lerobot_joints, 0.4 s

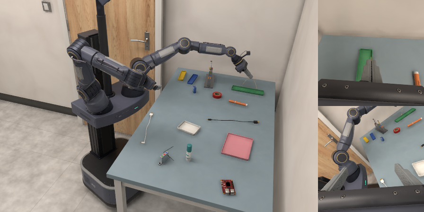R joints -2 22 7 87 39 88 103, 409 -36 311, -31 83 -47, 91 11 -41, 110. L joints 55 54 35 34 -27 42 156, 619 723 126, 67 26 -69, 35 -94 0, 1. Torso joints 443. Base. Camera 1364 -1017 1032, -57 62 -54, 73 68 1
{"right_j1.pos": -2.3, "right_j2.pos": 21.7, "right_j3.pos": 6.9, "right_j4.pos": 86.9, "right_j5.pos": 38.9, "right_j6.pos": 87.9, "right_j7.pos": 102.6, "right_grip.pos": 100, "left_j1.pos": 54.7, "left_j2.pos": 53.5, "left_j3.pos": 35.1, "left_j4.pos": 33.5, "left_j5.pos": -27.1, "left_j6.pos": 41.9, "left_j7.pos": 156.2, "left_grip.pos": 0, "t1.pos": 443.1, "forward.pos": 0.0, "left.pos": 0.0, "turn_left.pos": 0.0}

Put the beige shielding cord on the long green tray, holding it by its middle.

{"right_j1.pos": -2.3, "right_j2.pos": 21.7, "right_j3.pos": 6.9, "right_j4.pos": 86.9, "right_j5.pos": 38.9, "right_j6.pos": 87.9, "right_j7.pos": 102.6, "right_grip.pos": 100, "left_j1.pos": 54.7, "left_j2.pos": 53.5, "left_j3.pos": 35.1, "left_j4.pos": 33.6, "left_j5.pos": -27.2, "left_j6.pos": 41.8, "left_j7.pos": 156.2, "left_grip.pos": 4, "t1.pos": 443.1, "forward.pos": -3.3, "left.pos": 17.0, "turn_left.pos": 0.0}
